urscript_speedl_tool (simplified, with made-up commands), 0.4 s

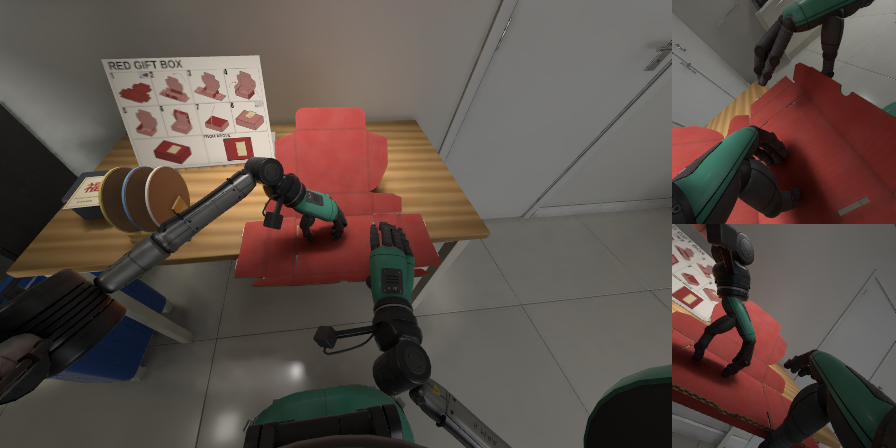R 90 418 259, 5 72 70, 4 -70 72, 96, tips 14 -16 122, 21 104 125, 4 106 125, -12 106 122, -28 103 103. L -23 469 346, 0 100 0, -99 0 -11, 45, tips 15 -16 124, 21 -76 125, 4 -77 125, -12 -79 122, -28 -81 109. Base. Camera 1246, 2 77 63, 100 -2 0

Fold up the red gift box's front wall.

right: speedl(in_tool([0.007, 0.026, 0.045, 0.70, 0.08, 0.02]), a=5)
right: rq_move(20)
right: set_thumb([0.003, 0.006, 0.004])
right: set_index([0.000, 0.000, 0.000])
right: set_middle([0.000, 0.000, 0.000])
right: set_ring([0.000, 0.000, 0.000])
right: set_little([0.000, 0.000, 0.000])
left: speedl(in_tool([0.000, 0.000, 0.000, 0.00, 0.00, 0.00]), a=5)
left: rq_move(124)
left: set_thumb([0.002, 0.003, 0.002])
left: set_index([-0.001, -0.003, 0.001])
left: set_middle([-0.001, -0.004, 0.001])
left: set_ring([0.000, 0.000, 0.000])
left: set_little([0.000, 0.000, 0.000])
set_base([0.000, 0.000, 0.000])
